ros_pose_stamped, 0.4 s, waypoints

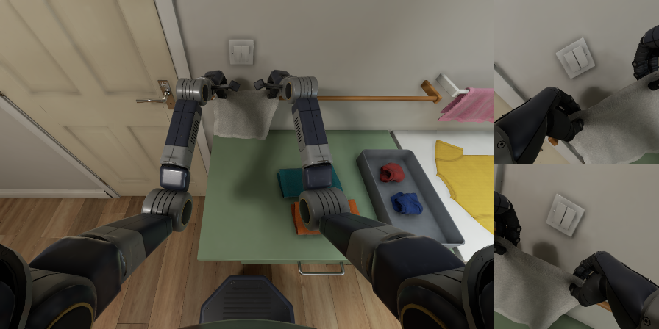R 743 -83 1097, 37 20 -91, 93 0 38, 6, tips 16 39 122, 21 59 124, 4 60 124, -13 59 121, -28 60 109. L 744 82 1096, 38 -21 -90, -92 0 -39, 5, tips 16 -39 122, 21 -59 124, 4 -60 124, -12 -59 121, -27 -58 109. Base. Head 0 55. Camera 108 0 1559, 57 0 -82, 0 -100 0
right_pose: {position: {x: 0.7426, y: -0.0830, z: 1.0974}, orientation: {x: 0.677, y: 0.703, z: 0.207, w: 0.065}}
right_gripper: {position: 0.0056}
right_thumb: {thumb_x: 0.0156, thumb_y: 0.0388, thumb_z: 0.1221}
right_index: {index_x: 0.0205, index_y: 0.0590, index_z: 0.1242}
right_middle: {middle_x: 0.0037, middle_y: 0.0599, middle_z: 0.1244}
right_ring: {ring_x: -0.0127, ring_y: 0.0590, ring_z: 0.1208}
right_little: {little_x: -0.0277, little_y: 0.0601, little_z: 0.1091}
left_pose: {position: {x: 0.7439, y: 0.0823, z: 1.0961}, orientation: {x: -0.675, y: 0.702, z: -0.215, w: 0.067}}
left_gripper: {position: 0.0047}
left_thumb: {thumb_x: 0.0156, thumb_y: -0.0395, thumb_z: 0.1222}
left_index: {index_x: 0.0211, index_y: -0.0587, index_z: 0.1244}
left_middle: {middle_x: 0.0041, middle_y: -0.0596, middle_z: 0.1245}
left_ring: {ring_x: -0.0123, ring_y: -0.0585, ring_z: 0.1215}
left_little: {little_x: -0.0275, little_y: -0.0580, little_z: 0.1093}
base: {forward: 0.0000, left: 0.0000, turn_left: 0.000}
head: {pan: 0.000, tilt: 0.961}

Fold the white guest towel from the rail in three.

right_pose: {position: {x: 0.7417, y: -0.0830, z: 1.1007}, orientation: {x: 0.677, y: 0.703, z: 0.207, w: 0.065}}
right_gripper: {position: 0.0016}
right_thumb: {thumb_x: 0.0160, thumb_y: 0.0412, thumb_z: 0.1215}
right_index: {index_x: 0.0205, index_y: 0.0571, index_z: 0.1236}
right_middle: {middle_x: 0.0039, middle_y: 0.0595, middle_z: 0.1242}
right_ring: {ring_x: -0.0127, ring_y: 0.0588, ring_z: 0.1207}
right_little: {little_x: -0.0275, little_y: 0.0601, little_z: 0.1090}
left_pose: {position: {x: 0.7428, y: 0.0823, z: 1.0994}, orientation: {x: -0.675, y: 0.702, z: -0.215, w: 0.067}}
left_gripper: {position: 0.0000}
left_thumb: {thumb_x: 0.0156, thumb_y: -0.0432, thumb_z: 0.1212}
left_index: {index_x: 0.0210, index_y: -0.0570, index_z: 0.1239}
left_middle: {middle_x: 0.0041, middle_y: -0.0587, middle_z: 0.1241}
left_ring: {ring_x: -0.0123, ring_y: -0.0580, ring_z: 0.1215}
left_little: {little_x: -0.0275, little_y: -0.0578, little_z: 0.1093}
base: {forward: -0.0001, left: 0.0000, turn_left: 0.000}
